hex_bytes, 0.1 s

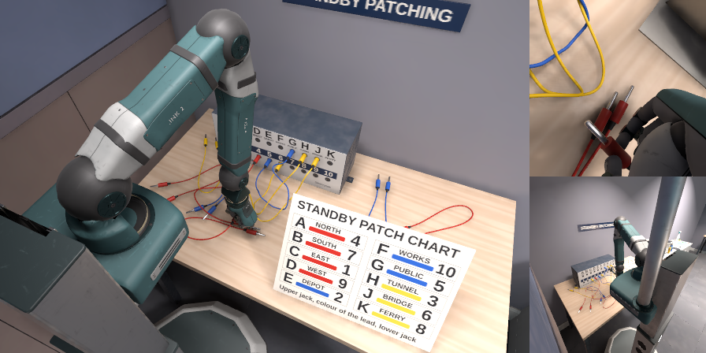R -135 905 605, -53 79 29, 67 61 -43, 3, tips 18 33 106, 18 58 108, 6 45 63. Base. Camera 963, -3 76 65, 100 5 0

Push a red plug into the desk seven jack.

8257F481C7BF790690FFF800800800800800800800800800800800800
